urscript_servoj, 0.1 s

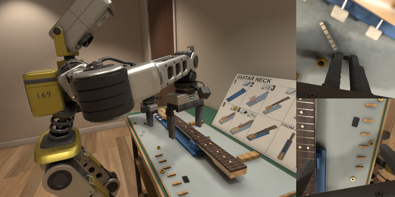R joints 114 87 -108 118 -86 95 110, 338 -389 163, -1 0 -100, -98 -19 1, 110. L joints 83 17 -102 99 -99 77 -89, 387 13 21, 0 0 -100, 12 -99 0, 15. Torso joints 384. Base. Camera 39 -797 402, 38 89 -26, 91 -41 -8
servoj([1.9918, 1.5217, -1.8833, 2.0637, -1.5017, 1.6644, 1.9258]) # right
rq_move(0) # right
servoj([1.4437, 0.2882, -1.7819, 1.7219, -1.7338, 1.3511, -1.5560]) # left
rq_move(221) # left
set_torso([0.384])
set_base([0.000, 0.000, 0.0000])

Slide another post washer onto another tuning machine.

servoj([1.9896, 1.5227, -1.8853, 2.0648, -1.5042, 1.6608, 1.9258]) # right
servoj([1.4572, 0.2894, -1.7820, 1.7285, -1.7219, 1.3531, -1.5534]) # left
rq_move(255) # left
set_torso([0.386])
set_base([0.000, 0.000, -0.0002])
